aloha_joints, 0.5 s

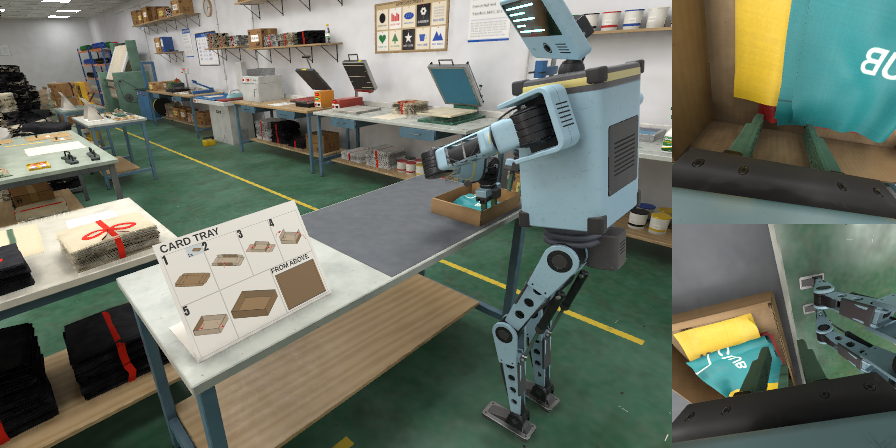R joints 45 60 -64 140 -121 83 162, 251 -200 897, 0 20 -98, -100 0 0, 37. L joints 75 8 -103 100 -113 75 -83, 272 -51 822, -11 -8 -99, 1 -100 8, 56. Torso joints 505. Base. Camera -520 1402 1474, 71 -58 -40, -65 -76 -5
[1.301, 0.132, -1.792, 1.752, -1.970, 1.302, -1.448, 0.51, 0.792, 1.046, -1.117, 2.438, -2.108, 1.443, 2.829, 0.33, 0.505, 0.000, 0.000, 0.000]

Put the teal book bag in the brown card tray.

[1.296, 0.133, -1.790, 1.753, -1.981, 1.288, -1.442, 0.41, 0.793, 1.046, -1.117, 2.438, -2.107, 1.443, 2.829, 0.33, 0.505, 0.000, 0.000, 0.000]
